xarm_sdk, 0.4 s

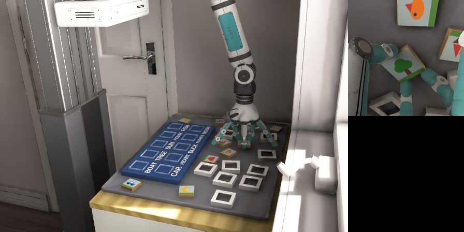R 577 43 33, 0 0 -100, -20 98 0, 46, tips 0 -31 146, 105 -34 136, 18 25 146, -18 25 146, -105 -34 136. Camera 790 -1118 612, -35 86 -37, 93 36 -6
arm.set_servo_cartesian([576.7, 43.1, 32.9, -179.8, -0.1, -168.6])
arm.set_gripper_position(248)
arm.move_thumb(0.0, -31.2, 146.5)
arm.move_index(105.4, -34.4, 135.9)
arm.move_middle(17.6, 25.4, 146.0)
arm.move_ring(-18.0, 25.4, 146.3)
arm.move_little(-104.5, -34.1, 136.4)

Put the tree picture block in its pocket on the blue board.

arm.set_servo_cartesian([527.5, 14.5, 69.1, -179.8, -0.1, -185.8])
arm.set_gripper_position(168)
arm.move_thumb(0.0, -26.8, 145.1)
arm.move_index(105.0, -34.5, 135.8)
arm.move_middle(16.3, 22.5, 144.9)
arm.move_ring(-17.3, 23.2, 145.3)
arm.move_little(-102.3, -33.7, 137.9)
